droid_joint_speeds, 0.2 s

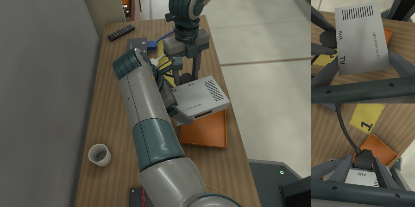R joints 116 53 -114 112 -70 78 -64, 539 -277 171, -6 12 -99, -88 -47 -1, 58. L joints 94 -4 -90 63 -59 89 -86, 554 -176 161, -42 -21 -88, -45 89 1, 121. Torso joints 683. Camera 552 171 712, 13 -53 -84, -99 -12 -7

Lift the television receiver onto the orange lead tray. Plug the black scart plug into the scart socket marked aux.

[0.11, 0.04, 0.07, -0.12, 0.12, 0.19, -0.13, 0.55, 0.00, 0.00, 0.00, 0.00, 0.00, 0.00, 0.00, 0.13, 0.000]
